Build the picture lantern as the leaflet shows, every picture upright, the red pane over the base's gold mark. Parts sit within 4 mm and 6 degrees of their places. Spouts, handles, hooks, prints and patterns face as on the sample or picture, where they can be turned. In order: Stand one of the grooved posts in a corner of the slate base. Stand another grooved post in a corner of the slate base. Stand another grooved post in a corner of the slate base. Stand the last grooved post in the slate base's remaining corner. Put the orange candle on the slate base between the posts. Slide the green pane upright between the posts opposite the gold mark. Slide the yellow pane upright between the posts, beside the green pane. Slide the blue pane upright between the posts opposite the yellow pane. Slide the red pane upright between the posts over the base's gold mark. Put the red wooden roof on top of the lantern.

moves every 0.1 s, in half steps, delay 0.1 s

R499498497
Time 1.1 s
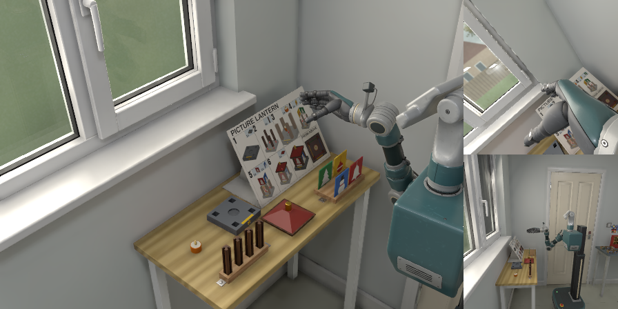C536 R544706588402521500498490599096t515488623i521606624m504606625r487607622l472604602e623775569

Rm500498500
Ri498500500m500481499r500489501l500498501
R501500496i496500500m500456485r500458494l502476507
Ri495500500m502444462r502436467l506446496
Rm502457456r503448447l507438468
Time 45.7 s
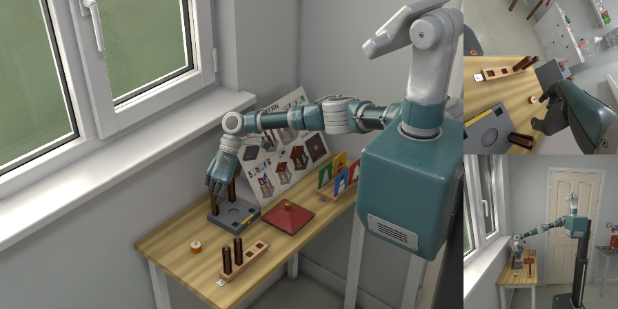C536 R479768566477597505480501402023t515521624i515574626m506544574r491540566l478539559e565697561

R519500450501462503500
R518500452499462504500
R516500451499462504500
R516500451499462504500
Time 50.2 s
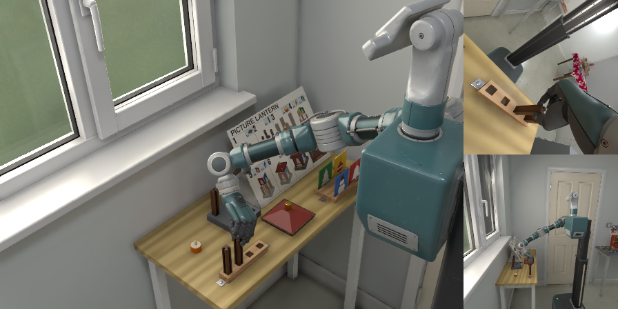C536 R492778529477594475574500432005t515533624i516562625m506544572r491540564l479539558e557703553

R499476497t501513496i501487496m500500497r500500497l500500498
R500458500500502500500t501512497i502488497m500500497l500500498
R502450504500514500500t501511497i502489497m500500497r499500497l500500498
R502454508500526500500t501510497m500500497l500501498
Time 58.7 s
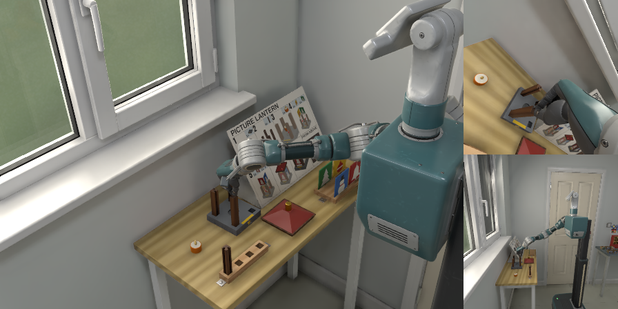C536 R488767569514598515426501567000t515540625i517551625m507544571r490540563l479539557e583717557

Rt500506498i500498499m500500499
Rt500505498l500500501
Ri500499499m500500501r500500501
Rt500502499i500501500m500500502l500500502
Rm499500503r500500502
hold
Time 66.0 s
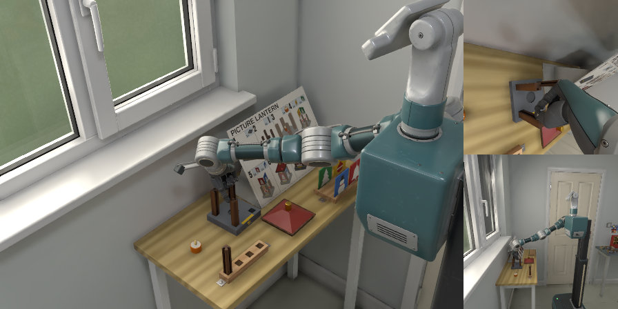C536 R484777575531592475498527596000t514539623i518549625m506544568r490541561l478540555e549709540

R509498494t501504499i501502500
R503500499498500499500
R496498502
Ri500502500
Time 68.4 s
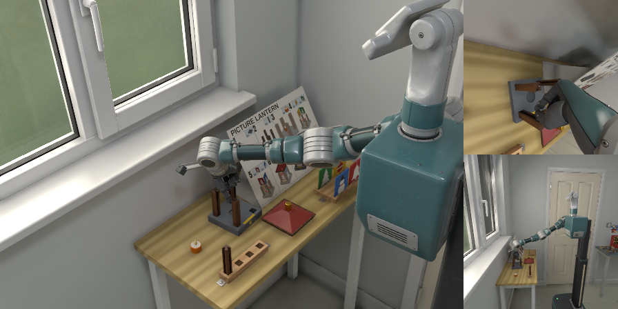C536 R484777575531592474499527596000t513539623i519549625m506544568r490541561l478540555e550709541

R500434478503494507500t500485501i498520503m500500504r500499503l501500502e532506531
R504430459504486512500t500479501i498526502m500500506r500499505l500500503
R506448441505480518500t501482500i498525501
R504474430506476523500t501491500i498516499l500500502
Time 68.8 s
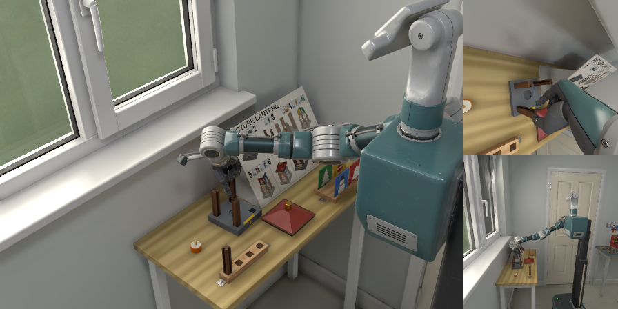C536 R484764568525595479488524596022t513521624i517571628m506543574r490540565l478540558e559713547

R500496425505474525500i499504498
R500504425503474524500t501500500i499498498
R502506426500474524500t501501501l501499501
R503508427500474524500t500502500i499498499
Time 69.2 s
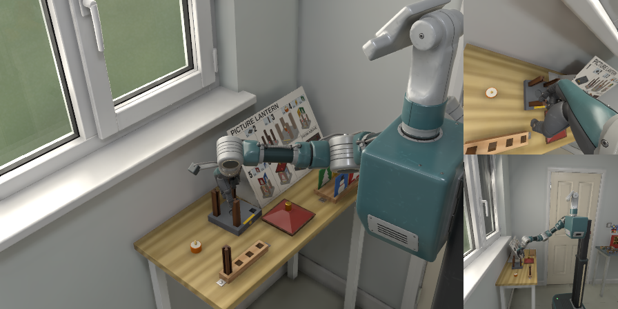C536 R484764555512598485469518593026t514518624i516575626m506543574r490540566l478540559e568719547

R502508429499474526500
R500508428499474526500t500501500i500499500e546524497
R500508428498474525500i500499500e543520497
R502510429496474524500t500501500
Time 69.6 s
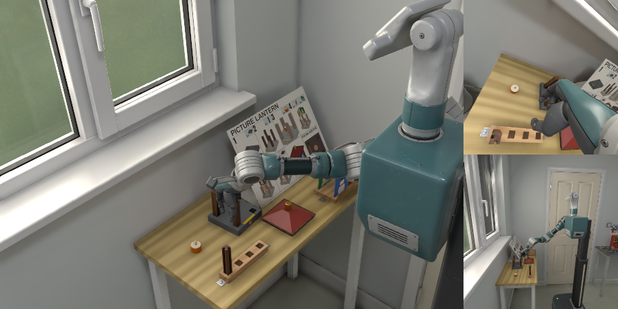C536 R484765541496599486449511585024t514520624i515574625m506543574r490540566l479539559e578726546

R501510431495474525500
R501510431493474524500
R500518435493476522500
R502528443492480519500
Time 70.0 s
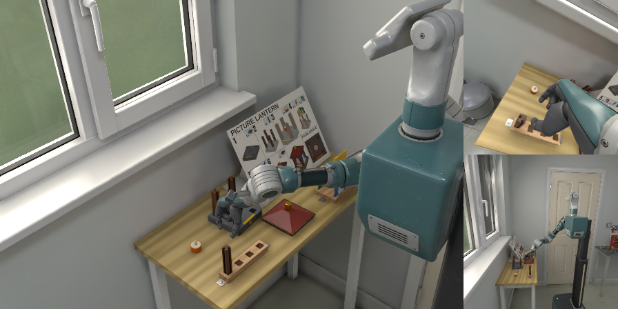C536 R483768526483596479433504574023t515521624i515573625m506543574r490540566l479539559e587731545

R500534464494488513500
R500534486
R499532497
R501528498e503502499
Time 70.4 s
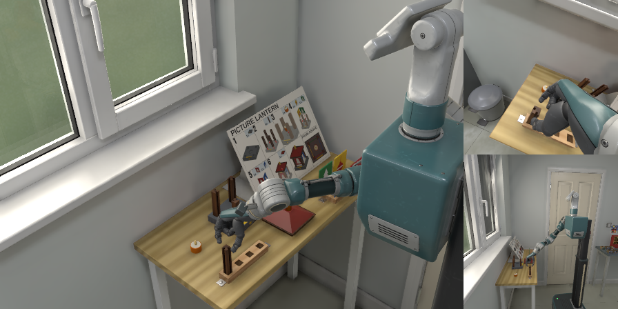C536 R483775520477594475427501569023t515521624i515573625m506543574r490540566l479539559e592734541

R501516498
R501504498502500501500
hold
hold
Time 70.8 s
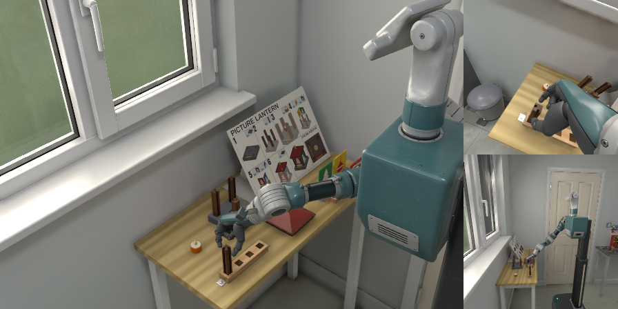C536 R483777520477594475427501569023t515521624i515573625m506543574r490540566l479539559e592734542

R499500497
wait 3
R499500497500498500500t500504500i499496500
hold
R498500499i500496500
Rt500503501i500495500
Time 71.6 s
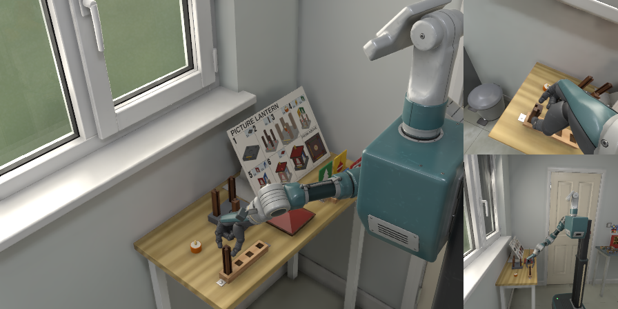C536 R483778520477594475427501568019t515523624i515571626m506543574r490540566l479539559e592734542

Ri500495500
Rt500503500i500495500
Rt500505500i500495500
Rt500505500i500495500
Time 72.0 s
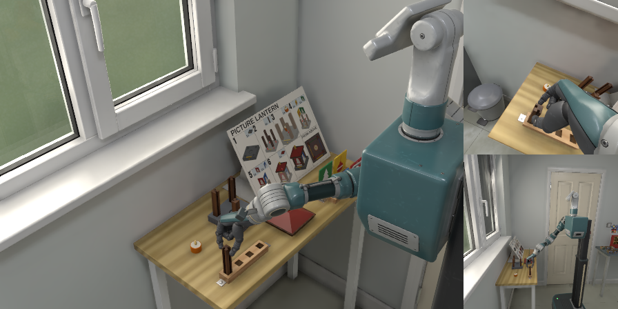C536 R483778520477594475427501568014t515526625i515566626m506543574r490540566l479539559e592734542

Rt500504500i500495500
Rt500504500i500495500
Rt500501499i500498499
Rt501508498i501493498m500500499r500500499l500500499
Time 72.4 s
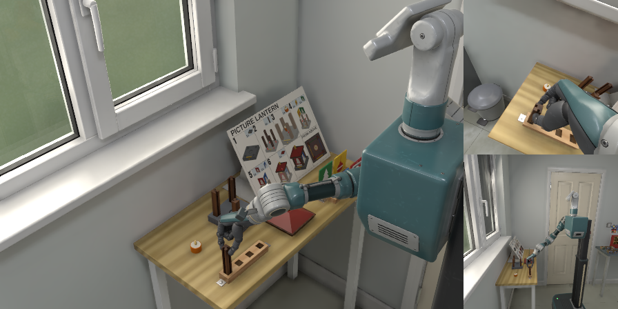C536 R483778520477594475427501568007t515530625i515561626m506543574r490540566l479539559e592734542

Rt501514496i502486495m500500497r500500497l500500497
Rt502518494i503483494l501500497
Rm500500497r500500497
Rt502518494i503483494m500500497r500500497l501501498
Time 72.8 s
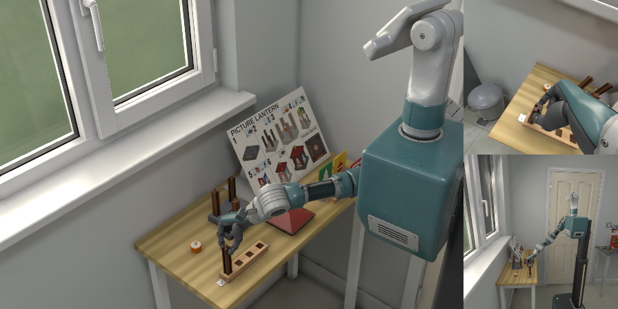C536 R483778520477594475427501568005t515532624i516560625m506544572r490540563l479539557e592734542

R499496497t502516495i503484494m500500497l501500498
R499478497t501514496i502486495m500500497r500500497l500500498
R501458498t501513496i502487495m500500497r500500497l500500498
R506446506500504500500t501512497i501488496m500500497l500500498
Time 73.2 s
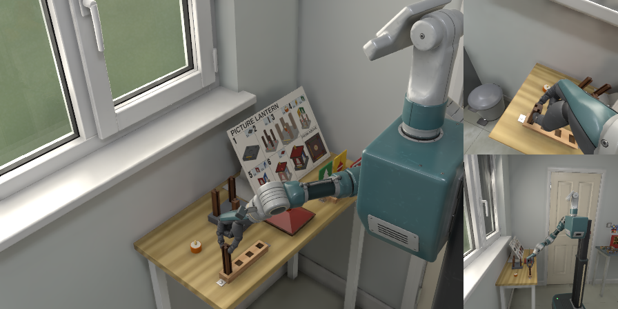C536 R483773520477594475427500568005t515532624i516560625m506544568r490540560l479539554e592733543

R512448515500512500500m500500497r500501497l500501498
R523466530500524500500t501511497i501489497m500500497
R531488543500534500500i502489497m500500497l500501499e523502501
R535500548500538500500m500501498r500501499l500501499e524504500
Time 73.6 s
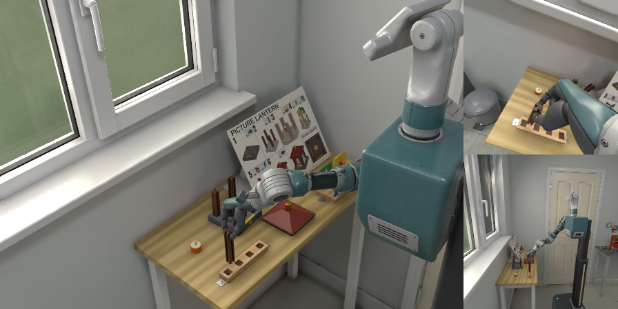C536 R487766527473594478438501579006t515532624i515560626m506544564r490540557l478540552e595733544

R533502551500538500500m500501498
R530502552501538498500t501510497r500502499l500501499
R529500551500538500500i501489496
R527500550500538500500
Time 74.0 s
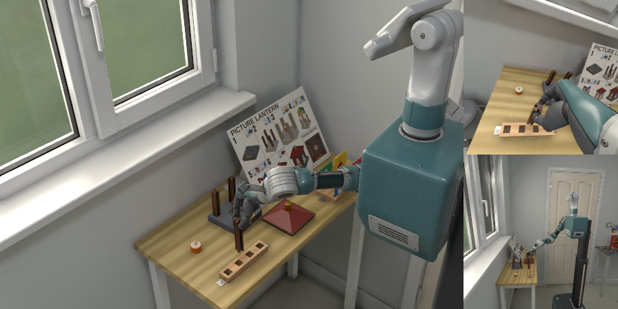C536 R493767538468594486462501593006t515531624i516560626m506545563r490542556l478542551e599734542

R527502552500538500500
R524500555503538499500e499500497
R522500553503538499500e494500498
R519500554500538500500e491502496
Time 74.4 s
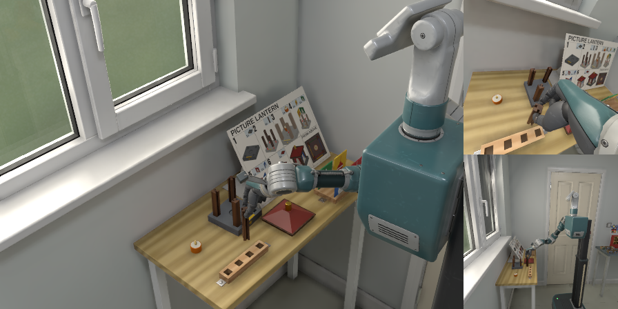C536 R498767549466594495486500599006t515531624i516560625m506545563r490542556l478542551e600735541

R517500553500538500500e487502494
R516500554500540500500i502491497e483500496
R514498555500538500500
R511500556500538500500
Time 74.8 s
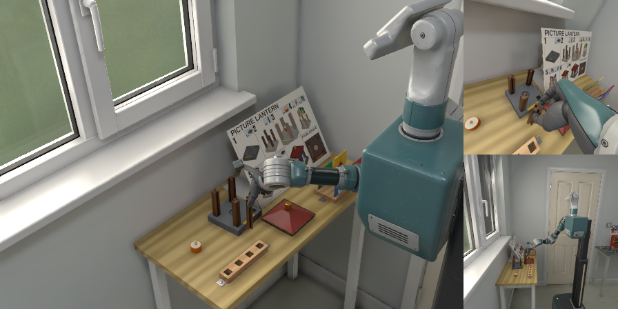C536 R501767561466594504514501599006t515531624i516560625m506545562r490542556l478542551e597735540

R510498557503538499500
R510500557503538499500
R508500556500538500500
R505498557500538500500
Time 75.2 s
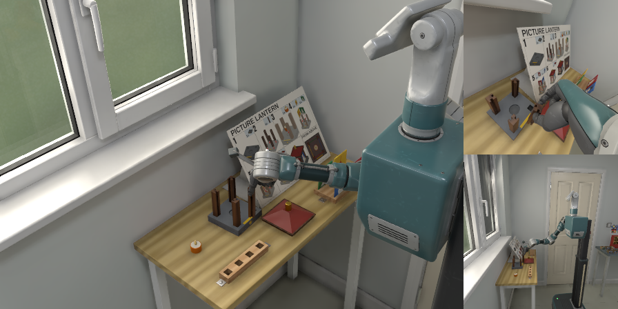C536 R503768574468594514541500591006t515531624i516560625m506545562r490542556l478542551e592735539

R502500554500538500500
R500512539502528501500
R503524521502514501500e484494502
R503520507500506500500
